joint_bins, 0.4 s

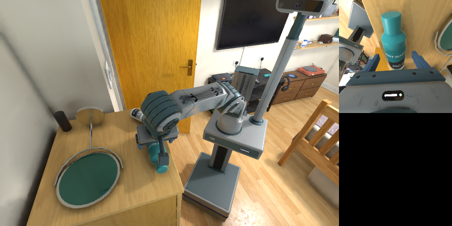R joints 2 47 -30 29 -1 115 -70, 617 -176 53, -26 -31 -92, 71 -71 4, 92. Torso joints 615. Camera 902 44 481, -66 -38 -64, -48 88 -2

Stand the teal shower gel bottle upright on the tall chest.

123 124 122 156 129 114 124 213 127
